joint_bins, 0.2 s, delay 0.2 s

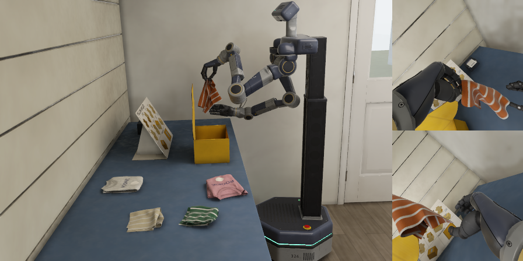R joints 72 -31 -49 85 113 -43 -55, 500 -67 153, 66 74 10, 73 -67 13, 50, tips 15 15 125, 21 79 125, 4 80 125, -13 80 122, -28 82 110. L joints 15 66 -48 108 27 -103 41, 522 40 368, 24 -5 -97, -95 19 -24, 1, tips 15 -42 122, 21 -57 124, 4 -57 124, -12 -54 121, -28 -56 109. Torso joints 637. Base. Camera 270 2323 728, 14 -95 -29, -99 -13 -4

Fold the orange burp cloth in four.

128 128 128 128 128 128 128 134 128 128 128 128 128 128 128 128 128 128 128 128 128 128 128 128 128 128 128 128 128 128 0 128 128 128 128 128 128 128 128 128 128 128 128 128 128 128 128 128 128 128
